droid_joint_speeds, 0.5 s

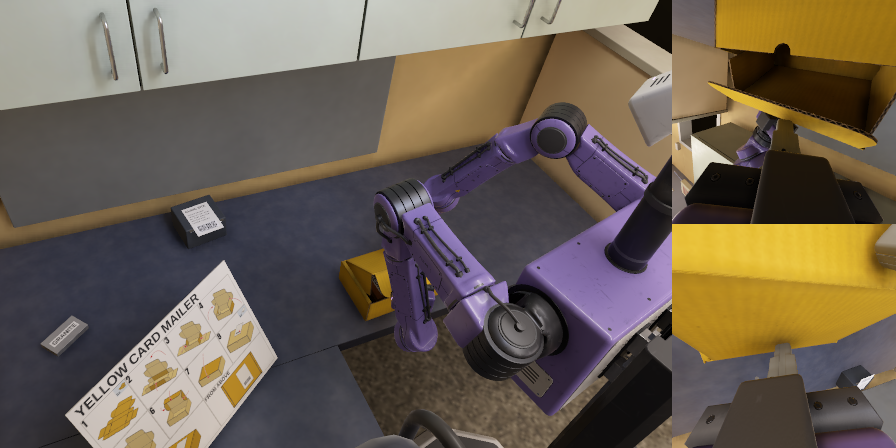R joints 119 -18 11 88 55 -18 151, 541 -12 117, 21 32 -92, -16 94 29, 0. L joints 102 -5 11 122 -69 117 123, 427 45 166, 78 -62 -12, 62 78 0, 0. Torso joints 806. Base. Camera -123 793 1188, 53 -47 -71, -57 -81 11

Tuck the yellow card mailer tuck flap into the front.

[0.01, 0.00, 0.01, 0.02, 0.00, 0.02, -0.01, 1.00, 0.00, 0.00, 0.00, 0.02, -0.01, 0.02, -0.02, 1.00, 0.000, 0.000, 0.000, 0.000]
